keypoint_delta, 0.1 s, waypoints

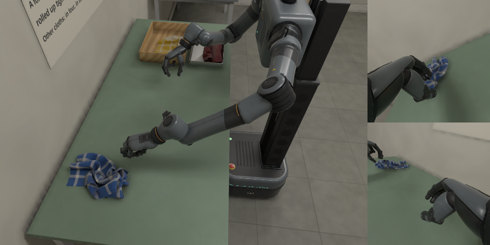R -44 819 1091, 0 90 -43, -98 -9 -17, 34, tips 17 22 124, 26 72 124, 6 72 124, -13 40 66. L -185 855 636, -28 96 5, 94 27 21, 34, tips 17 -22 123, 26 -72 125, 6 -72 125, -13 -40 67. Base. Camera 963, 1 73 68, 100 -1 0

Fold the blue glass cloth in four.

R500500500504501501495499499t500500500i500499500m500500500r500500500 L502503490494498523493498498t500500500i500500500m500500500r500500499 B500500500
